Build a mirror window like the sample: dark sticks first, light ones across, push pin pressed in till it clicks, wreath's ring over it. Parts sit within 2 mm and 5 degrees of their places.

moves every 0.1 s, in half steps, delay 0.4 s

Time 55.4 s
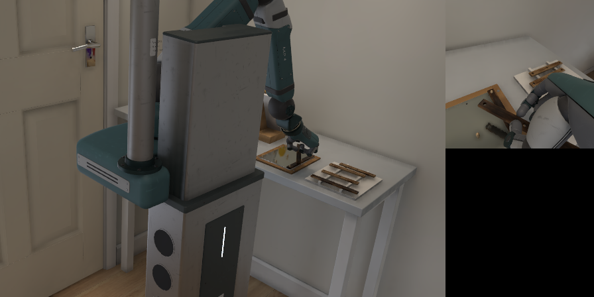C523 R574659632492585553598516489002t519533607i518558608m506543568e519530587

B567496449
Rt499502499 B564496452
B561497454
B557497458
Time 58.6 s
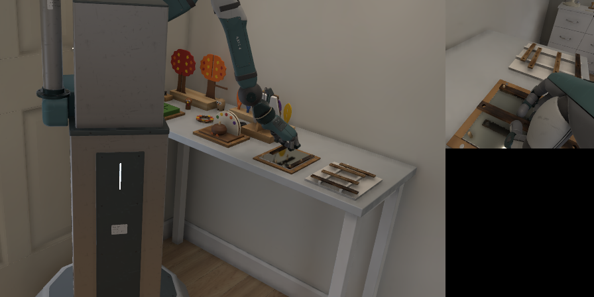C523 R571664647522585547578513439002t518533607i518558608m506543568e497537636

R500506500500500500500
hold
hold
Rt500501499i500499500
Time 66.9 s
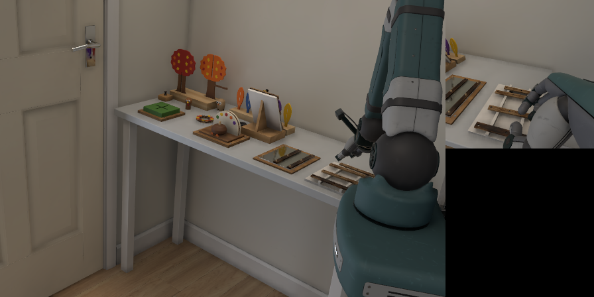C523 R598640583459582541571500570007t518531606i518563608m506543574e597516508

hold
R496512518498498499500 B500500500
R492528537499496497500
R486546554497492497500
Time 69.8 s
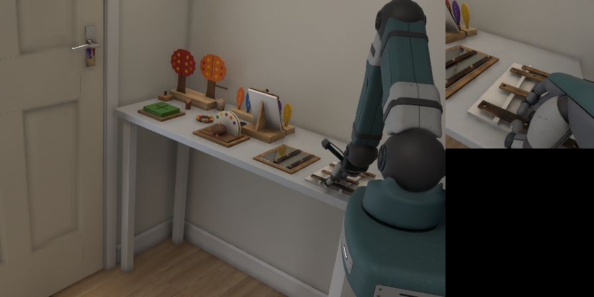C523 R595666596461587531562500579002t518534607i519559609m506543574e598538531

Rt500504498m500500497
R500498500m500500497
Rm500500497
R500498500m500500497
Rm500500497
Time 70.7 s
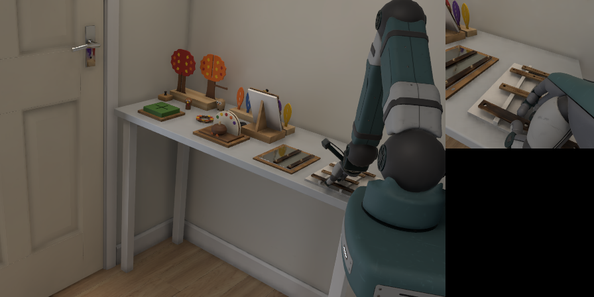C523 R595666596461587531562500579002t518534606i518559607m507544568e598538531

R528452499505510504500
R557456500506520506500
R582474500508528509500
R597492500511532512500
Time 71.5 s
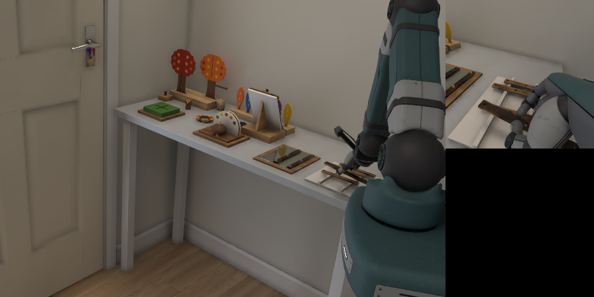C523 R607656596461583541573500568002t518534606i518559607m507544565e605531525

R537502497505510504500
R515500499502504501500
hold
hold
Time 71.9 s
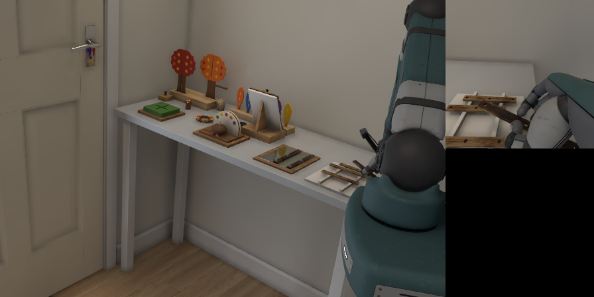C523 R625656597465576554585501553002t518534606i518559607m507544565e613534525

R501500498
B502500498
B507500495
B513500491
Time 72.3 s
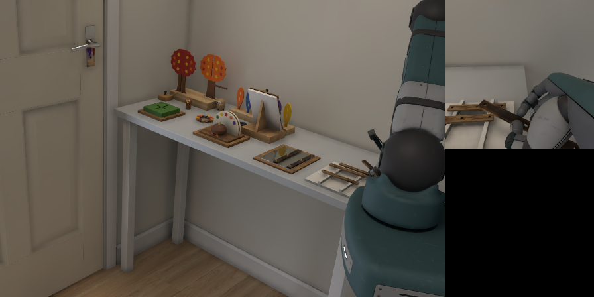C523 R628656597466575557587501550002t518534606i518559607m507544565e613534525

B518500488
B523500484
B528500481
B533499477
R500500500 B538499473
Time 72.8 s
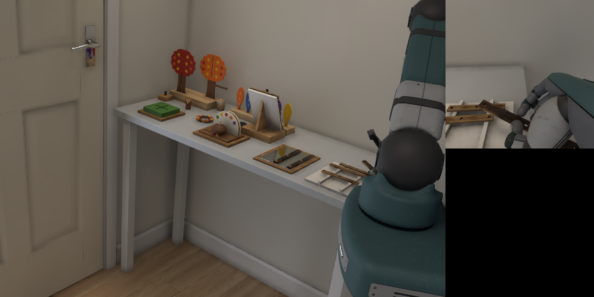C523 R627656597468575557587501549002t518534606i518559607m507544565e611534526

B542499470
B546499468
B550498464
B555498461
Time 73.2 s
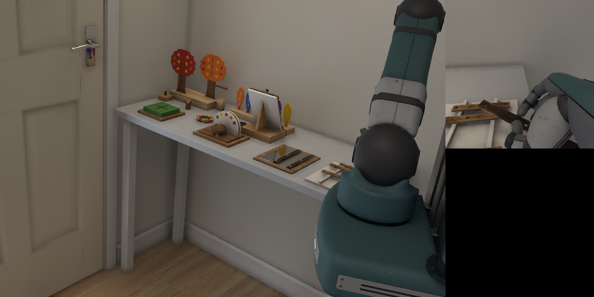C523 R624656598471575559590501543002t518534606i518559607m507544565e602534529

R500500500 B559498459
B562498457
B565497453
B568497451
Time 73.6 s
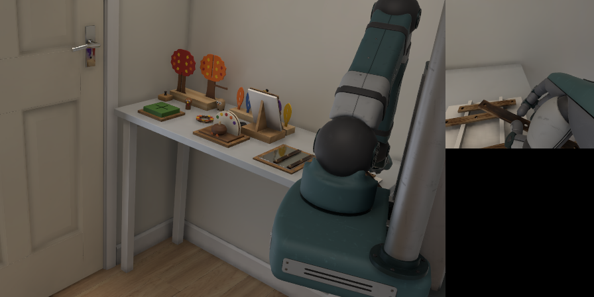C523 R618656600477575562594501534002t518534606i518559607m507544565e589534533

R500500500 B570497450
B573496449
B575496447
B576496447
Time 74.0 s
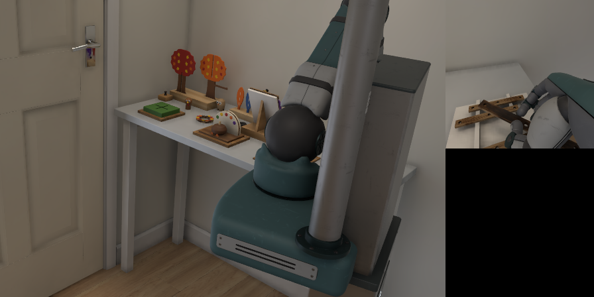C523 R610656605486575564598501520002t518534606i518559607m507544565e574534542

B577496447
B578496444
B579496445
B579496444
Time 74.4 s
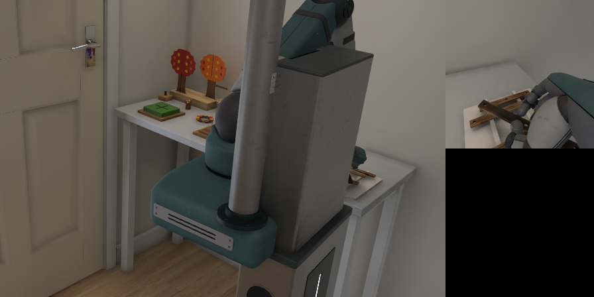C523 R603656610495575565600501507002t518534606i518559607m507544565e557534554

B579495444
B577495445
B577496447
B576496449
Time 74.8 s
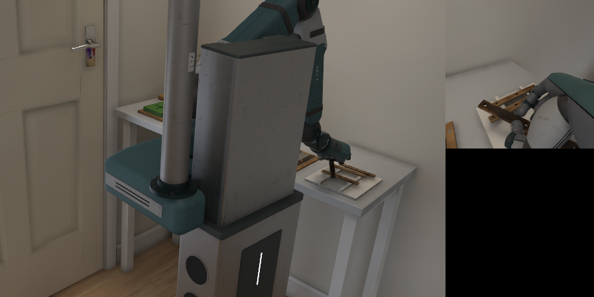C523 R595656618507575565599501488002t518534606i518559607m507544565e541534569

B574496448
Ri501497500m500501500 B572496449
B570496452
B568496453
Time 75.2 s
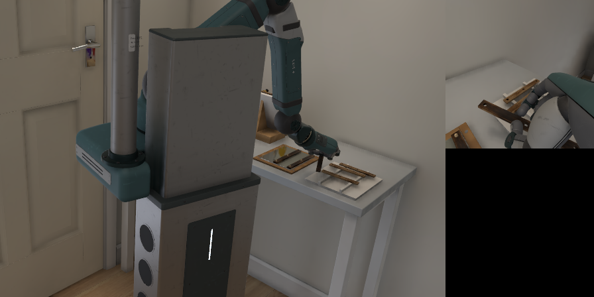C523 R590656625516575564597501475002t518534606i518559607m507544565e529534587

Rt500504498i500496498 B565497455
B561497459
B557497461
B554498464
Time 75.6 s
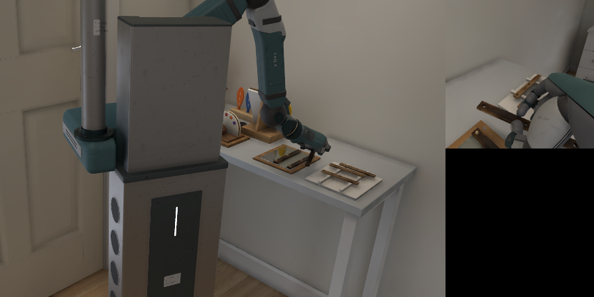C523 R586656633525575561592501460002t518534606i519559609m507544565e520534604

B550498469
B546498471
R500500500 B541498473
B536499478
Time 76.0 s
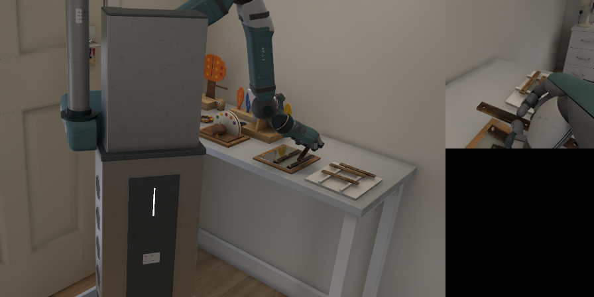C523 R584656640533575557586501449002t517534606i518559609m507544565e514534620

B531499482
R500500500 B527499485
B522499488
B516500492
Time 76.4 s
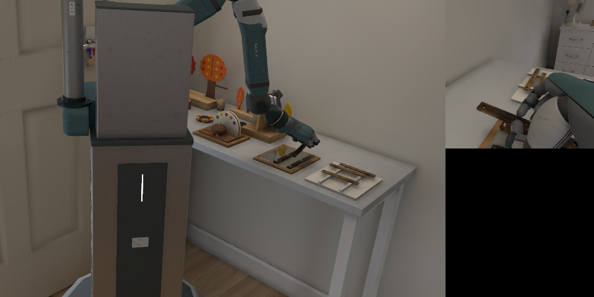C523 R583656646538575553581501441002t517534606i518559609m507544565e512534631

B511500495
B506500496
hold
hold
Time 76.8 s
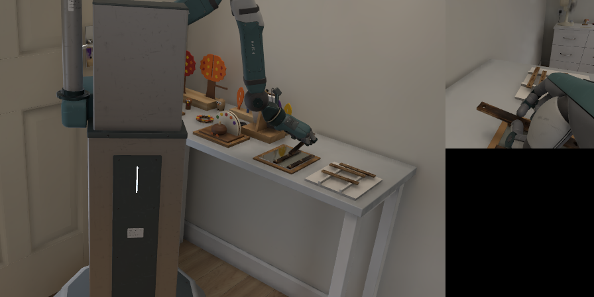C523 R582656650541575552578501437002t517534606i518559609m507544565e511534638

hold
R482502504499498508500 B500500500
R459506510499496516500
R435508512496496524500
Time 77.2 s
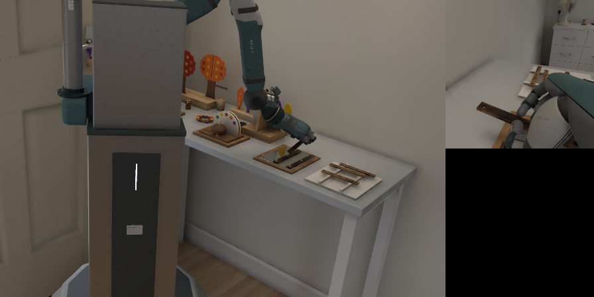C523 R582656651541575551578501437002t517534606i518559609m507544565e510534639

R422508512496494530500
R427506512497494528500
R442504510497496522500
R466504506498496512500t500503499i501495498
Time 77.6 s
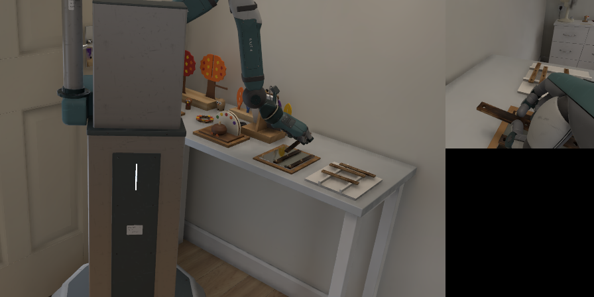C523 R576657652534579551578506438002t517534606i518559609m507544565e507531640

R489502503498498506500
R499500502
hold
hold
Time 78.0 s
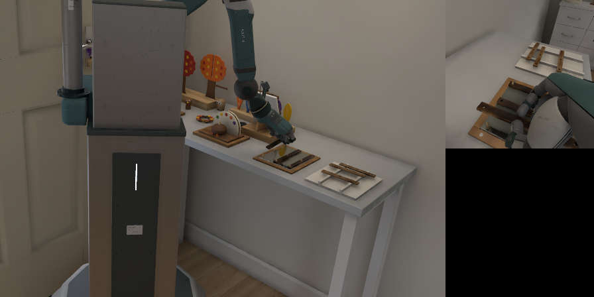C523 R562659654518584550578519441002t517534606i518559609m507544565e503526641

hold
R498500499503502492500
R499498497504506487500
R497496497508508482500
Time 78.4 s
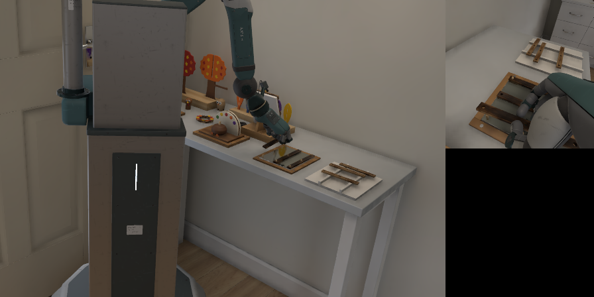C523 R561659655517585550578519441002t517534606i518558609m507544565e502526641

R495496496509508480500
R494498498508506477500
R496498499508506477500
R497496497510508476500
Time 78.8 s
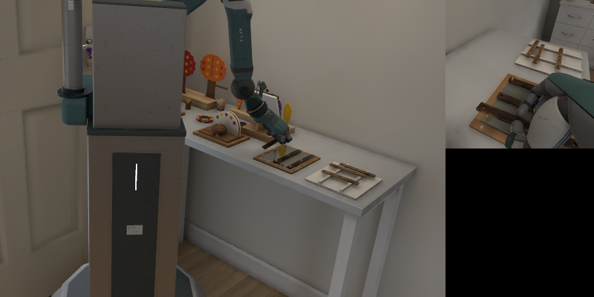C523 R562658654525581552578515439002t517534606i518558609m507544565e504527641

R495498496509508478500
R497506497508506482500
R498514499507504485500
R500520500
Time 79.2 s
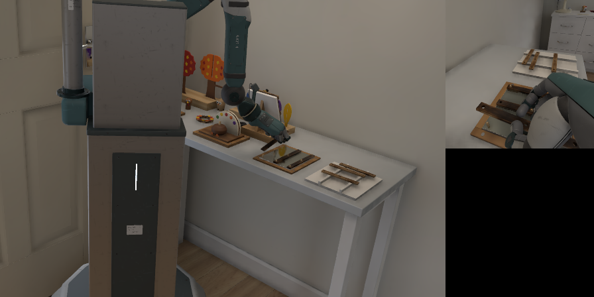C523 R561657654538574555577507436002t517534606i518558609m507544565e508532641

R501522503
R503522503
R503522505
R503524505500498500500
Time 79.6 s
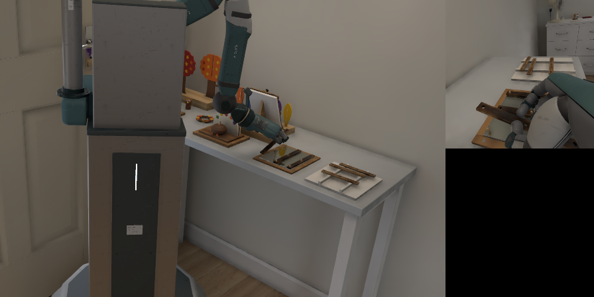C523 R561659654549566557575501434002t517534606i518558609m507544565e513538641

R501522503
R502522501
R500522500
R500514500500500500500
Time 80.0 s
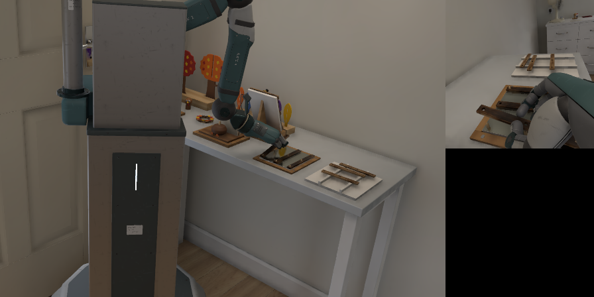C523 R562663654549566557575501434002t517534606i518558609m507544565e517543642

hold
hold
Ri500496498
R500500500t500501499i500499499
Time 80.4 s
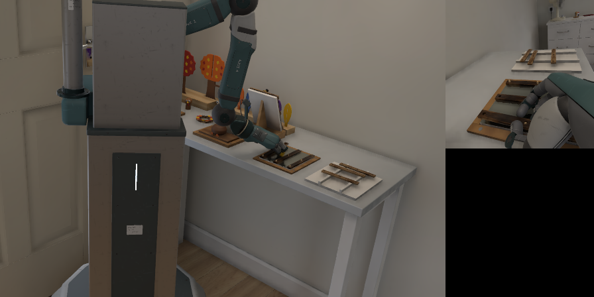C523 R562668655549566557575501434002t517534606i518558609m507544565e519548642

Rt500499500i500501500
Rt500496500i500503500
Rt500494502i500505500
Rt500497500i499506499m500499503
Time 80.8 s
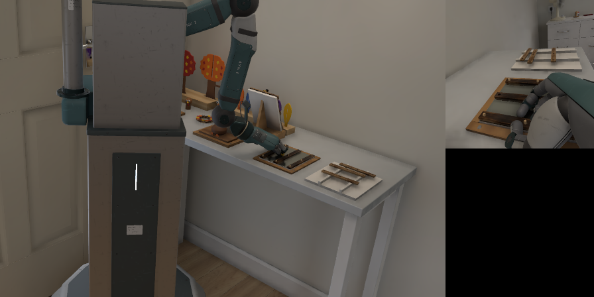C523 R562668655549566557575501434003t517534606i518558609m507544565e519548642

Rm500500506
Rm500499507
Rm500500506
Ri500499500
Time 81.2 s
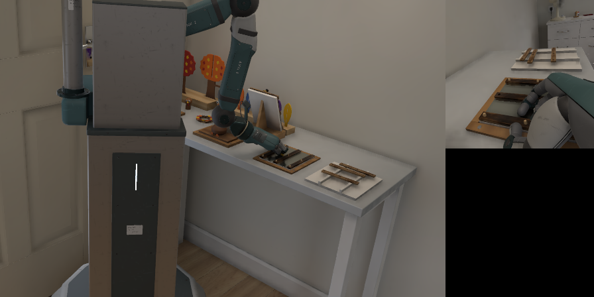C523 R562668655549566557575501434010t517529607i518564608m507544566e519548642

Ri500499500m500500502
hold
R500496500m500500501
R500480500t501504499i501496499m499500500
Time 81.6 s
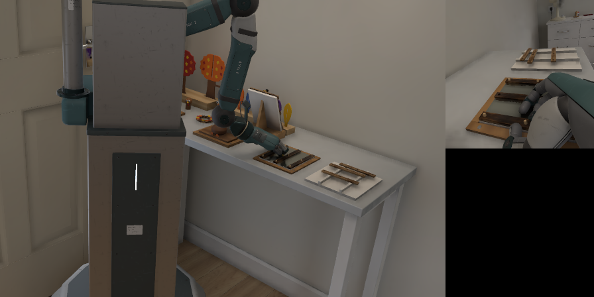C523 R562668655549566557575501434009t517529606i518564608m507543573e519548642

R504460501497498501500t501509496i502492496m500500497
R524442510492492506500t501513495i502488494
R545432523484486510500t500498501i499502501m500500502
R560428543482480511500m500500502
R562432561484478510500m500500502
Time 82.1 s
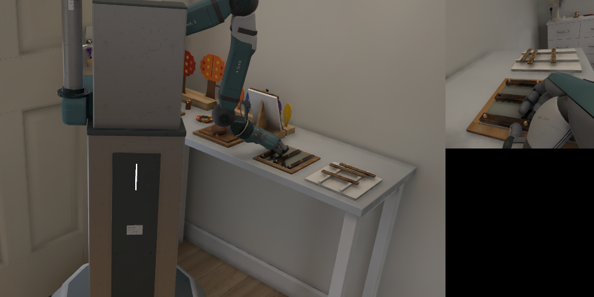C523 R562665655549566557575501434007t518531606i518562607m506543573e516543642

R561436571487478508500m500500501
R556438578487478506500
R553440581489478507500
R551440582490478505500
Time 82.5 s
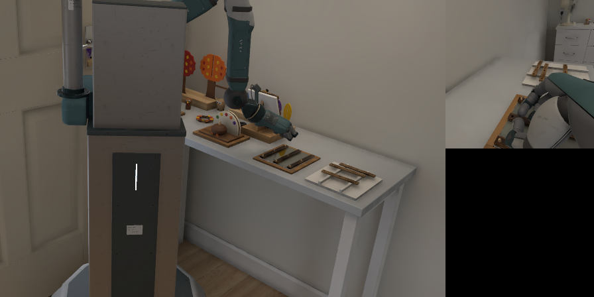C523 R571652660539574555582500443004t518533605i518561607m506543573e505529644

R545444580492480504500
R541446575492482504500
R531456561495486503500
R523468545496490501500
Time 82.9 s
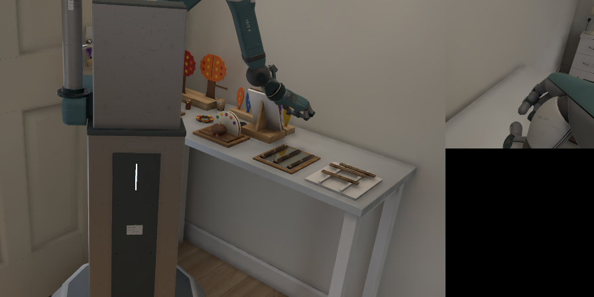C523 R584638678525581553591500458007t518531606i518563608m506543574e498523649

R511484525
R503494509500498500500
R499500502
hold
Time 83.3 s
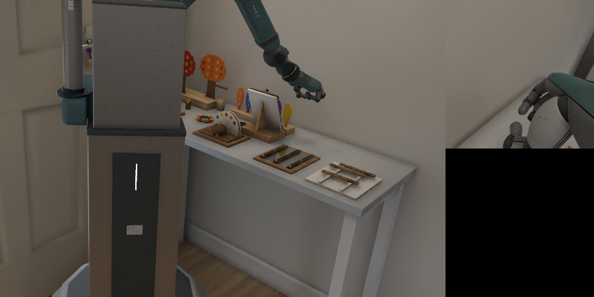C523 R590630690518584552594500467007t518531606i518563608m506543574e496522652

hold
B498500502
B494500505
B488500509
B482500512
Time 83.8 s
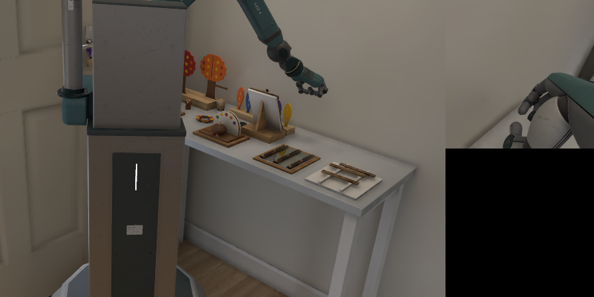C523 R591629692517584552595500469007t518531606i518563608m506543574e496522653

B477500515
B473500519
B469499522
B464499526
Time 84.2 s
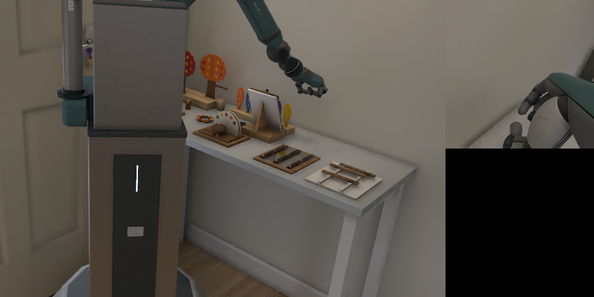C523 R590629691516584552596500471007t518531606i518563608m506543574e496522650

B459499528
R500500500 B454499531
B450498535
B446498538
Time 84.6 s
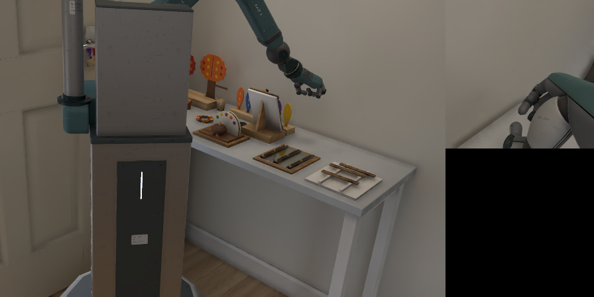C523 R588629688513584553597500477007t518531606i518563608m506543574e497522640

B443498540
B440498542
B437497546
R497500501 B433497548
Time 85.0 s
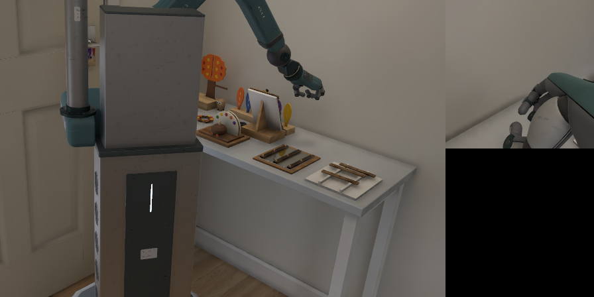C523 R585629681507584554599500488007t518531606i518563608m506543574e499522626

B430497549
B428497549
B426496553
B424496554
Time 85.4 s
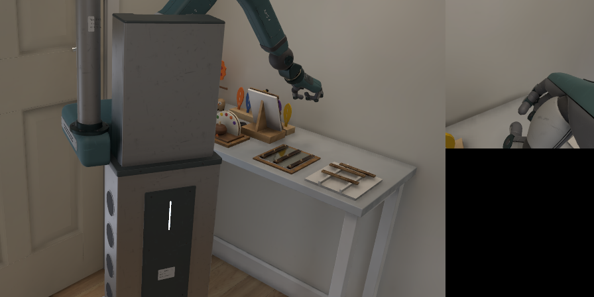C523 R582629673499584554600500501007t518531606i518563608m506543574e504522607

B424496553
B422496554
B421496556
B420496556
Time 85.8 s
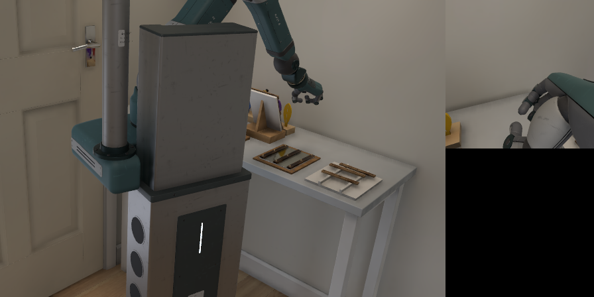C523 R580629663491584554599500517007t518531606i518563608m506543574e513522587

B421496555
B422495556
R499500502 B422495555
B423496553
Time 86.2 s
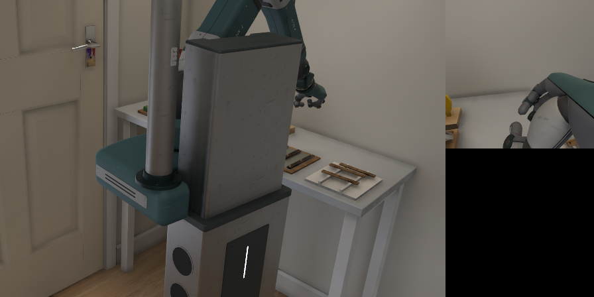C523 R581629653484584552595500530007t518531606i518563608m506543574e527522566

B424496551
B425496552
B427496551
B430496548
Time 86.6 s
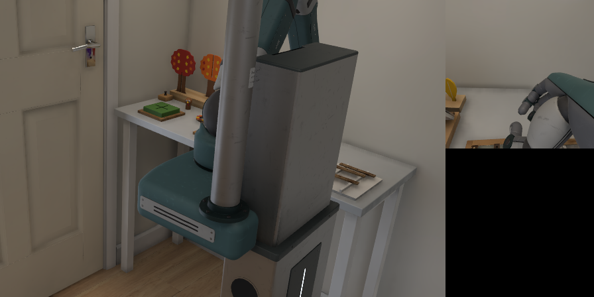C523 R582629642475584548588500547007t518531606i518563608m506543574e543522548

B433496547
B435497545
B438497541
B441497539
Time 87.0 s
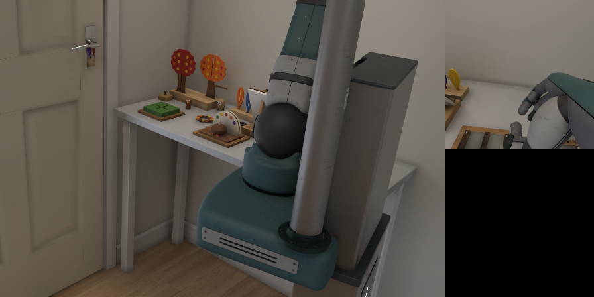C523 R585629634468584544581500558007t518531606i518563608m506543574e560522534

B445497537
R500500500 B449498533
B453498530
B457498527
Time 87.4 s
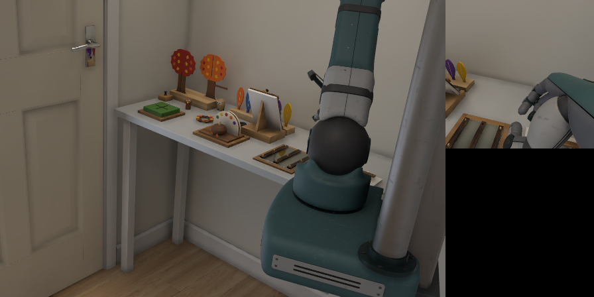C523 R588629626463584540573500568007t518531606i518563608m506543574e577522525

B462499524
B467499519
B471499516
R500500500 B476499513
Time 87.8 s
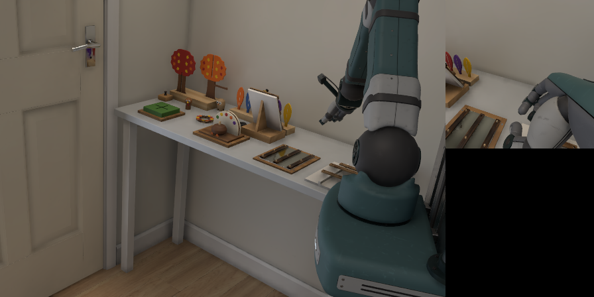C523 R591629621459584536566500576007t518531606i518563608m506543574e590522518

R502500501 B481500509
B486500506
B491500505
hold
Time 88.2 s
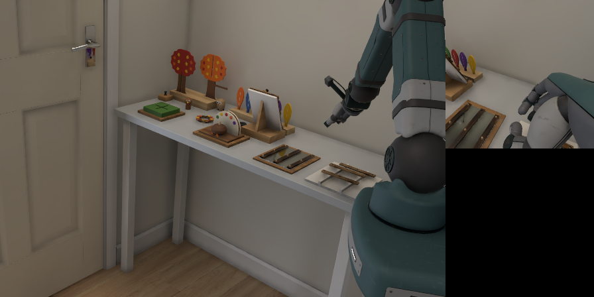C523 R594629618457584533561500579007t518531606i518563608m506543574e599522515

hold
hold
hold
hold
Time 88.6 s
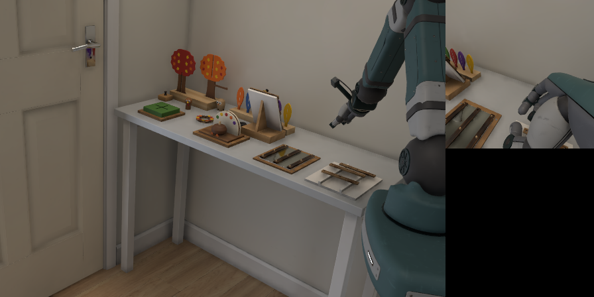C523 R597629617457584533560500580007t518531606i518563608m506543574e603522515

hold
hold
hold
R503516499
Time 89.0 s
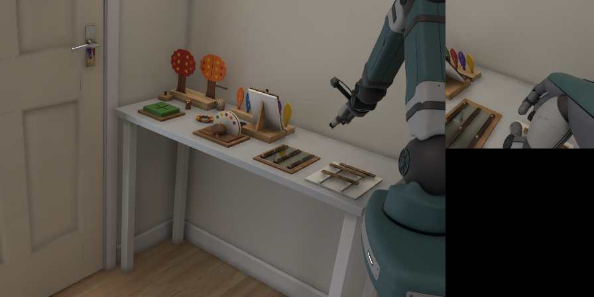C523 R596629617457584533560500580007t518531606i518563608m506543574e603522515

R508536496
R511560493499500497500
R514572490499500497500
R515578486
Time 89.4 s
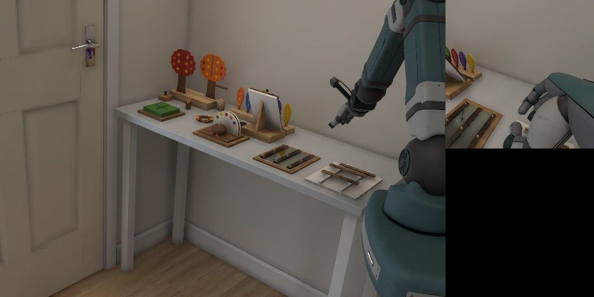C523 R596629617457584533560500580007t518531606i518563608m506543574e603523515

R516576484499502497500
R515562486
R511546487
R507524492
